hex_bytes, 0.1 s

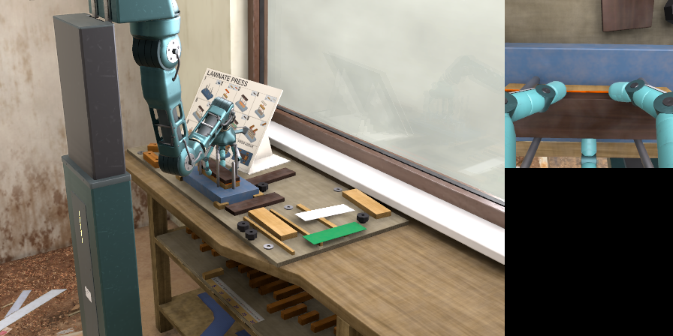R -104 842 2113, 0 100 0, 5 0 -100, 64, tips 0 -36 151, 28 16 151, -45 26 152. Base. Camera 926, 0 37 93, 100 0 0

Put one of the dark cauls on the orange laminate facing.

7FD8007F880080080062C8007DB7F982180C802800800800800800800
